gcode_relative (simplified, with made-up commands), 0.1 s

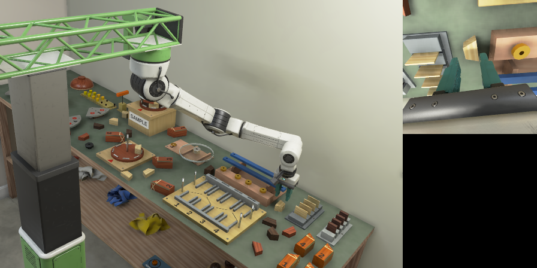R 748 -408 84, 13 3 -99, -16 99 0, 37. Base. Camera -601 -1085 1126, 66 58 -48, 69 -72 10

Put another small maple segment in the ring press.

G91 G1 X0.3 Y0.4 Z-4.2
